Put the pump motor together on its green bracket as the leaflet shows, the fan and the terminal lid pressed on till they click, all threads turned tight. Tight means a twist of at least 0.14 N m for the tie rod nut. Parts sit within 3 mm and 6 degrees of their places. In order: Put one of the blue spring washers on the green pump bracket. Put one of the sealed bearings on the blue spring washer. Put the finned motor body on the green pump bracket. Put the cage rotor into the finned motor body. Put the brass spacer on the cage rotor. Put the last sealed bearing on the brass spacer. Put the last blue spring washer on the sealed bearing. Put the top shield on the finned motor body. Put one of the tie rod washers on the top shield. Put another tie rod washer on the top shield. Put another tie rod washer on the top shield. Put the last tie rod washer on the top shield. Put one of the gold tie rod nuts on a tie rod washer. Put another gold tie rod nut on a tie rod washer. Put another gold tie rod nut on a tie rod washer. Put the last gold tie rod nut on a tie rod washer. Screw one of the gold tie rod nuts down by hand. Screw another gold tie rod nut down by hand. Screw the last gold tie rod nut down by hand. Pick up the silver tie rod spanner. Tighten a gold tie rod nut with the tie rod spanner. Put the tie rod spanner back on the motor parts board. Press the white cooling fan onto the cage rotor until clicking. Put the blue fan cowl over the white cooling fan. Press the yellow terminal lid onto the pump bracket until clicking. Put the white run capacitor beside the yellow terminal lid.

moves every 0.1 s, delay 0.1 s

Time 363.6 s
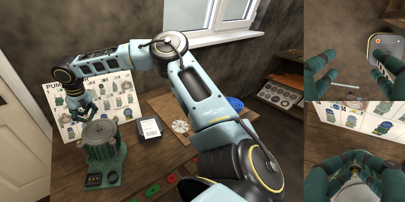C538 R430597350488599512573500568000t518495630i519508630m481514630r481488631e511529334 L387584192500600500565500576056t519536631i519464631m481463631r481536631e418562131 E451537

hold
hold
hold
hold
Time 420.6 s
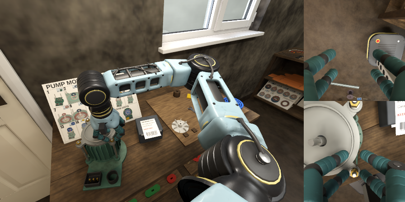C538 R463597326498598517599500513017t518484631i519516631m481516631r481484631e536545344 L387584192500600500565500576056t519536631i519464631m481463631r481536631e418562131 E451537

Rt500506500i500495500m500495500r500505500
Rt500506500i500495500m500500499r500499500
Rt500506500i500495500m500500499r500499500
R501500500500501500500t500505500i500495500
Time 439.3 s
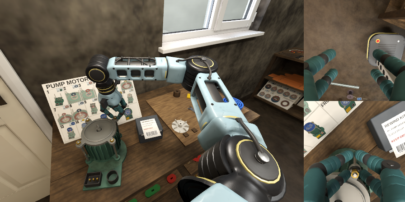C538 R461596354504598517597500478000t518491631i519507631m481516631r481486631e536546344 L387583192500600500565500576056t519536631i519464631m481463631r481536631e418562131 E451537

Rt500504497i500493496m500492497r500508497
R503500499500513500500t500502498i500496497m500494498r500505498
R506499498500536500500t500503499i500495498m500494498r500505499e494498500
R508499496500558500500r500505499e491495499
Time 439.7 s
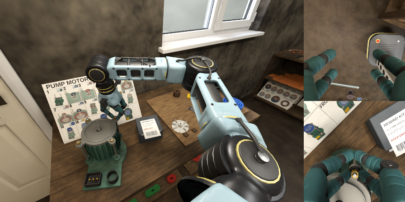C538 R462597354505598517596500471000t518493630i519506630m481514631r481487630e536546344 L387583192500600500565500576056t519536631i519464631m481463631r481536631e418562131 E451537

R509499494500571500500
R508499492500577500500i500495498
R506499490500579500500
R504500489500579500500e493500500
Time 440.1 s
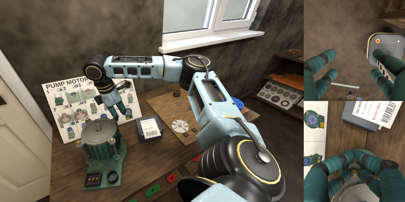C538 R464596352515599509550500413000t518493631i519506631m481513631r481487631e533545344 L387583192500600500565500576056t519536631i519464631m481463631r481536631e418562131 E451537

R502500489500579500500e496499500
R500499489500580500500t500502499e499498500
R497499489500580500500e502500500
R495499491499580500500i500496498e506500500
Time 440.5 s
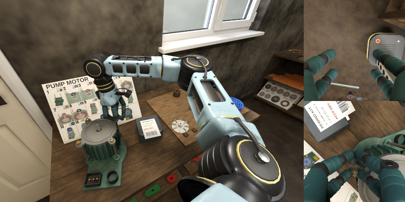C538 R465597348516599495466500406000t518493631i519506631m481513631r481487631e532545343 L387583192500600500565500576056t519536631i519464631m481463631r481536631e418562130 E451537

R493499492499580500500e508500500
R492499494499580500500
R491499496499580500500
R491499498500579500500
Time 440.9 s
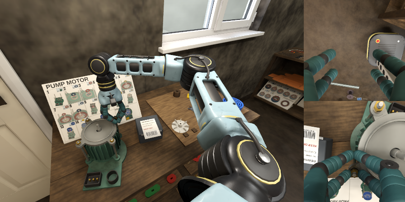C538 R462596346506599484406500466000t518493631i519506631m481513631r481487631e534545343 L387583192500600500565500576056t519536631i519464631m481463631r481536631e418562130 E451537

R491499501500579501500t500502499e515498499
R491499503500579501500
R492499505500580501500
R493499507499580501500
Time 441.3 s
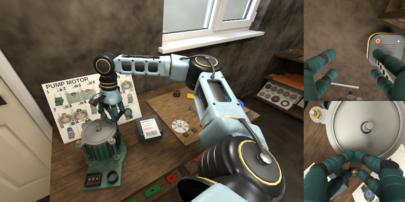C538 R458596346492599486414500550000t518493631i519506631m481513631r481487631e538545343 L387583192500600500565500576056t519536631i519464631m481463631r481536631e418562131 E451537

R495500508500580501500e508497499
R497499509500580501500e508493498
R499499510500580501500
R501499510500580501500
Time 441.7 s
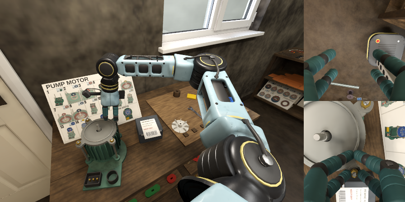C538 R456597349484599496473500596000t518493631i519506631m481513631r481487631e541544343 L387583192500600500565500576056t519536631i519464631m481463631r481536631e418562131 E451537

R504499510500580501500
R506499509500579501500e494493499
R508499508501580500500e491491499
R507499506501567500500e490492499
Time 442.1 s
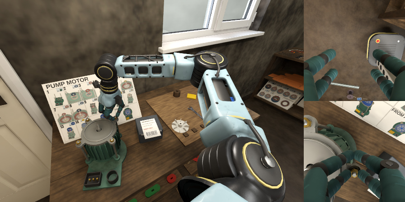C538 R457596353487599511565500576000t518493631i519506631m481513631r481487631e541543343 L387583192500600500565500576056t519536631i519464631m481463631r481536631e418562131 E451537

R505499503501544500500e492496500
Re496498500
hold
Rt500501499
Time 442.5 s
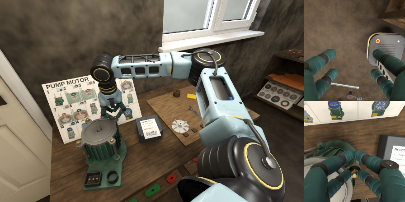C538 R459596354494598516593500537000t518493631i519506631m481513631r481487631e539541343 L387583192500600500565500576056t519536631i519464631m481463631r481536631e418562131 E451537

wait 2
Ri500498499m500496499r500504499
Rt500496500i500504500m500499499r500501499
R501499500t500491501i500511501m500502500r500497500
Rt500490501i500512501m500503500r500496500
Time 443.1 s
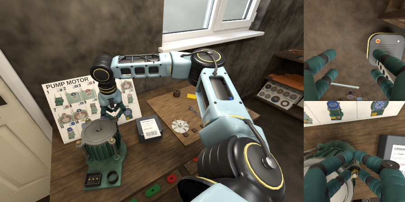C538 R459596354494598516593500536000t518491630i519506631m481514631r481487631e539541343 L387583192500600500565500576056t519536631i519464631m481463631r481536631e418562131 E451537

Rm500503500r500496500
Rt500498500i500504500
Rm500501500r500499500
hold
R500499499500487500500i500499500
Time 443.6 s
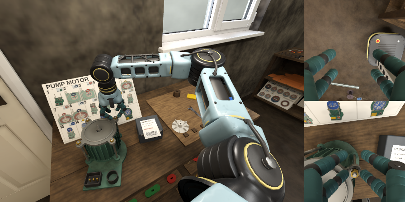C538 R459596354494598516593500536019t518482631i519518631m481517631r481483631e539541343 L387583192500600500565500576056t519536631i519464631m481463631r481536631e418562131 E451537

R497497497500464500500
R495496494500442500500e508504500
R495497492500429500500e508504500
R496498491500423500500e508504500
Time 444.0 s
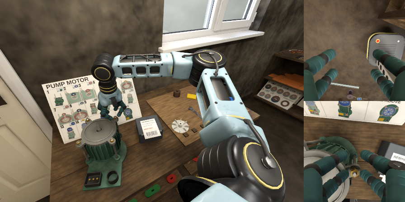C538 R458596353490598514578500562018t518482631i519517631m481517631r481483631e540542343 L387583192500600500565500576056t519536631i519464631m481463631r481536631e418562130 E451537

R497499490500421500500
R499500490500420501500
R501500490499420501500
R504500490499420500500e494506502
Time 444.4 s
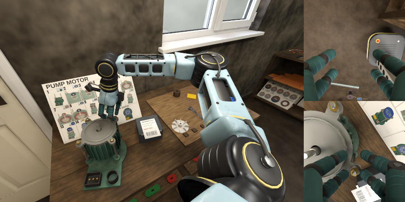C538 R456595350483599501505499600018t518482631i519517631m481517631r481483631e542543343 L387583192500600500565500576056t519536631i519464631m481463631r481536631e418562131 E451537

R506499491500420500500e492502501
R508499492500420500500e489501501
R509500493500420500500e487501501
R510499495499420500500e485502501
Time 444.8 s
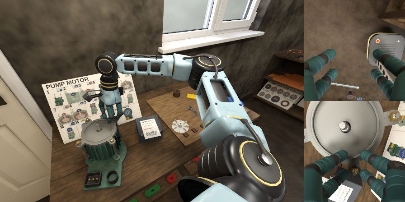C538 R457595347487599489434500575018t518482631i519517631m481517631r481483631e540545343 L387583192500600500565500576056t519536631i519464631m481463631r481536631e418562130 E451537

R511500497499420500500e485502501
R511499500500420500500e484502501
R511500502500421500500e486500500
R510500504500421499500e485500500
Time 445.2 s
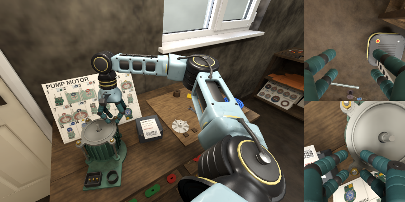C538 R461595346502599483401500487018t518482631i519517631m481517631r481483631e536545344 L387583192500600500565500576056t519536631i519464631m481463631r481536631e418562130 E451537

R509500506500421499500e487500500
R508499508500420499500e490500500
R506499509500420500500e495497499
R504499509500420500500
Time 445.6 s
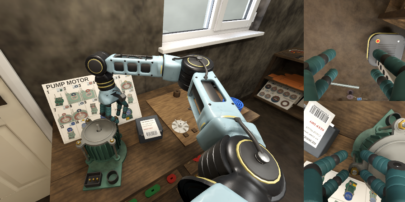C538 R464596348514599491446500416018t518482631i519517631m481517631r481483631e532546344 L387584192500600500565500576056t519536631i519464631m481463631r481536631e418562130 E451537

R501499510500420500500
R499499510501420499500
R497500509501420499500e505499500
R495500508501420500500
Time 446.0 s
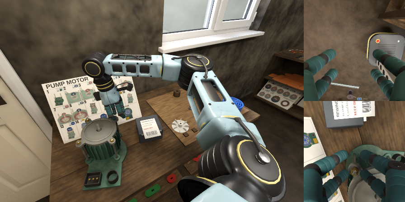C538 R465595351516599505531500405018t518482631i519517631m481517631r481483631e532545343 L387583192500600500565500576056t519536631i519464631m481463631r481536631e418562131 E451537

R493499506500421500500
R494500504500434500500
R496502502501457500500
R498503501
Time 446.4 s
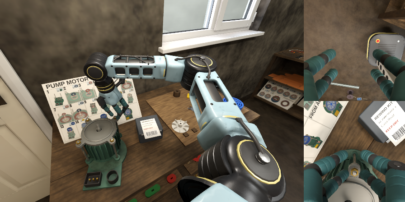C538 R462595354507599515592500460018t518482631i519517631m481517631r481483631e535545344 L387583192500600500565500576056t519536631i519464631m481463631r481536631e418562131 E451537

R500503500500492500500
hold
hold
R501500500
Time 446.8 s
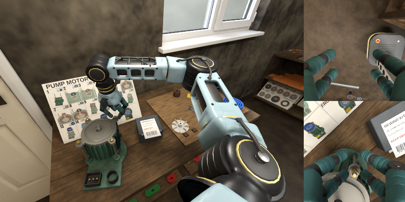C538 R462596354504598517598500478018t518482631i519517631m481517631r481483631e536546344 L387583192500600500565500576056t519536631i519464631m481463631r481536631e418562131 E451537

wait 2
Rt500506500i500494500m500495500r500505500
hold
Rt500506500i500494500m500495500r500505500
Rt500506500i500494500m500500499r500505500
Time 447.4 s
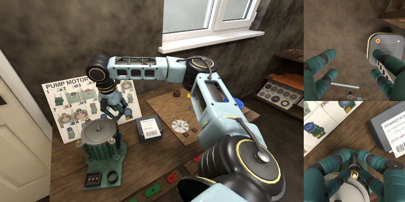C538 R462596354504598517598500478010t518487631i519513631m481515631r481486631e536546344 L387583192500600500565500576056t519536631i519464631m481463631r481536631e418562131 E451537

Rt500506500i500494500m500500499r500500499
Rt500506500i500494500
Rt500502499i500497498m500495499r500506498
Rt500505496i500491494m500488496r500513495
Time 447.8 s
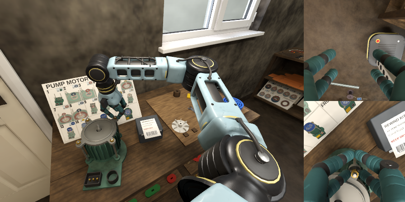C538 R462596354504598517598500478000t518493632i519507632m481515631r481486631e536546344 L387583192500600500565500576056t519536631i519464631m481463631r481536631e418562131 E451537

R503500499500513500500t500501498i500496497m500494498r500507498
R506500497500536500500e494497500
R508500495500558500500e491495499
R509499493500571500500
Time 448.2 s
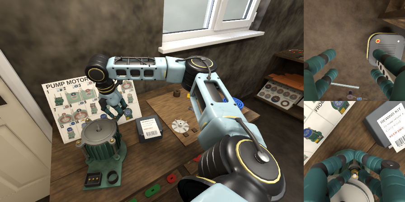C538 R462596354506599516594500466000t518493630i519506630m481513631r481488631e535546344 L387583192500600500565500576056t519536631i519464631m481463631r481536631e418562130 E451537

R508499492501577500500m500495499
R506499491500579500500
R504500489500579500500e493500500
R502500489500579500500e496499500
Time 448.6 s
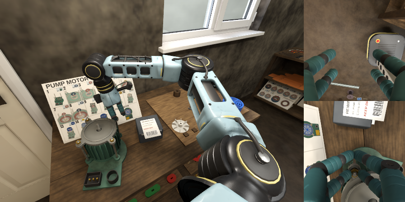C538 R465596351516599505530500405000t518493630i519506630m481513631r481488631e533545343 L387583192500600500565500576056t519536631i519464631m481463631r481536631e418562131 E451537

R500500489500579500500e499498500
R498500490500580500500
R495500491499580500500
R494499492499580500500
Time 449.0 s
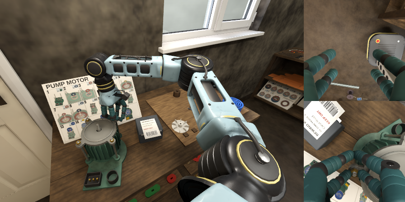C538 R464596347514599492447500415000t518493630i519506630m481513631r481487631e532545344 L387583192500600500565500576056t519536631i519464631m481463631r481536631e418562130 E451537

R492500494499580500500e509500500
R491499496499580500500e510499500
R490500498499580500500e514497499
R490499500499580501500
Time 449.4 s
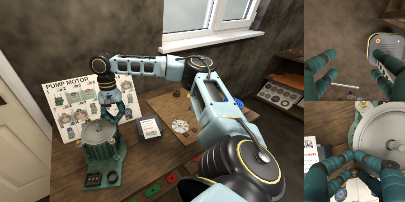C538 R461596346502599484401500487000t518493630i519506630m481513631r481487631e535546344 L387583192500600500565500576056t519536631i519464631m481463631r481536631e418562131 E451537

R491499503500579501500
R492499505500579501500
R493499506500579501500e511498499
R495499508500580501500e508496499
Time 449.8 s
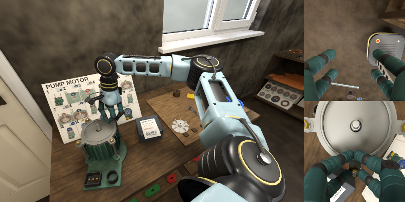C538 R458596346490599487419500559000t518493630i519506630m481513631r481487631e539545343 L387583192500600500565500576056t519536631i519464631m481463631r481536631e418562131 E451537

R497499509500580501500e507493498
R499500510500580501500
R501499510500580501500
R503499510500580501500
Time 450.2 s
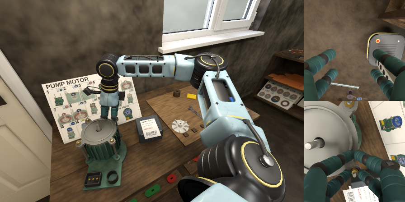C538 R456596350483599501505500600000t518493630i519506630m481513631r481487631e542544343 L387583192500600500565500576056t519536631i519464631m481463631r481536631e418562131 E451537

R506500509500580501500e495492499
R508500508500580501500
R507499506501567500500
R505499503501543500500
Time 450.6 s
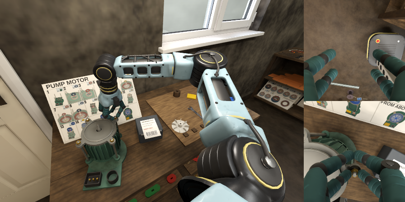C538 R458597353489599513580500561000t518493630i519506630m481513631r481488631e541542343 L387583192500600500565500576056t519536631i519464631m481463631r481536631e418562131 E451537

R503499501
hold
R501500500500503500500
R501500500
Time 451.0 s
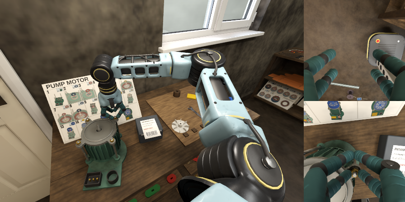C538 R459596354494598516593500537000t518493630i519506630m481513631r481488631e539541343 L387583192500600500565500576056t519536631i519464631m481463631r481536631e418562131 E451537

hold
hold
Rt500501499i500499499m500496498r500505498
R501499500t500496500i500504500m500499499r500501499
Rt500492501i500509501m500502500r500497500
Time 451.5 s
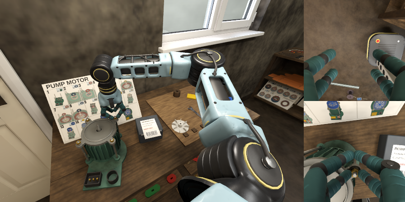C538 R459596354494598516593500536000t518493630i519507630m481514631r481488631e539541343 L387583192500600500565500576056t519536631i519464631m481463631r481536631e418562131 E451537

Rt500491501i500510501m500503500r500495500
Rm500503500
hold
Rm500501500
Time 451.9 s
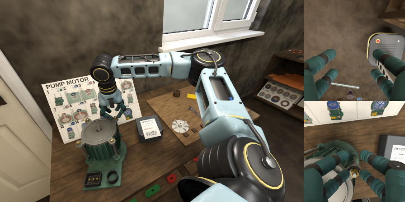C538 R459596354494598516593500536017t518483631i519516631m481517631r481483631e539541343 L387583192500600500565500576056t519536631i519464631m481463631r481536631e418562131 E451537

hold
R500499499500487500500
R497497497500463500500
R495496495500442500500e508503500
R495497493500429500500e508504500
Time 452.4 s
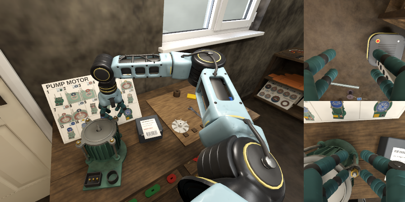C538 R458596354492599515588500548018t518483631i519517631m481517631r481483631e540542343 L387583192500600500565500576056t519536631i519464631m481463631r481536631e418562131 E451537

R496498491500423501500e508504500
R497499490500421501500
R499499490500420501500
R501499490500420500500
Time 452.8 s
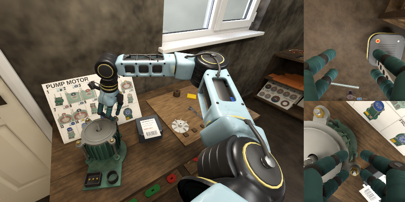C538 R456595351484599505526500596018t518483631i519517631m481517631r481483631e542543343 L387583192500600500565500576056t519536631i519464631m481463631r481536631e418562131 E451537

R504500490500420500500
R506500490500420500500e492502501
R508500491499421500500
R509499493499420500500
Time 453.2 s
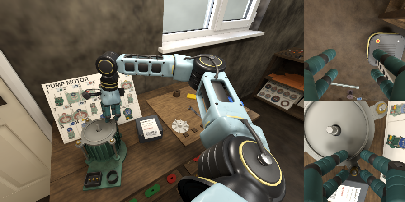C538 R457595348485599492452500588018t518483631i519517631m481517631r481483631e541545343 L387583192500600500565500576056t519536631i519464631m481463631r481536631e418562131 E451537

R510499495499420500500
R511499498500420500500e484501501
R511500500500420500500e486498500
R511500502500421500500
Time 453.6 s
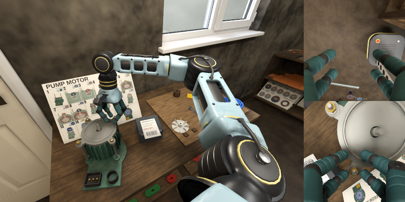C538 R460595346498599483400500508018t518483631i519517631m481517631r481483631e537546344 L387583192500600500565500576056t519536631i519464631m481463631r481536631e418562131 E451537

R510500504500421499500
R509499506500421499500
R508500508500420499500e490500500
R506500509500420499500e495497499
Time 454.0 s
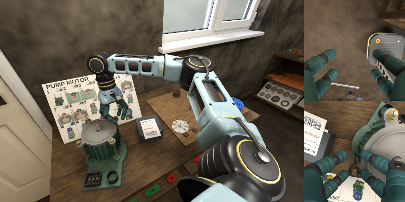C538 R464595347512599488429500429018t518483631i519517631m481517631r481483631e533546344 L387583192500600500565500576056t519536631i519464631m481463631r481536631e418562131 E451537

R504499510500420500500e498496499
R501499510500420500500
R499499509500420500500
R496499509501420500500
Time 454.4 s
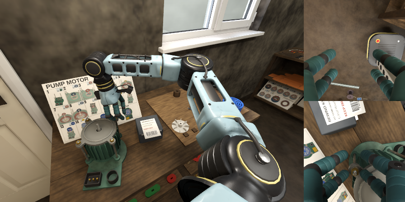C538 R465595350517599501509500400018t518483631i519517631m481517631r481483631e532545343 L387583192500600500565500576056t519536631i519464631m481463631r481536631e418562131 E451537

R495500508501421500500e507499500
R493500507501421500500
R494501504501433500500
R496502502501456500500
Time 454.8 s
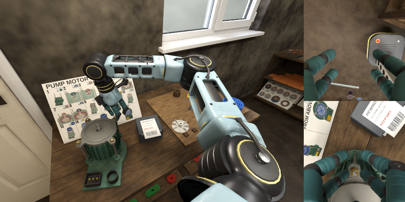C538 R463595353509599514582500443018t518483631i519517631m481517631r481483631e534545344 L387583192500600500565500576056t519536631i519464631m481463631r481536631e418562131 E451537

R499503501
R500502500500492500500
hold
hold
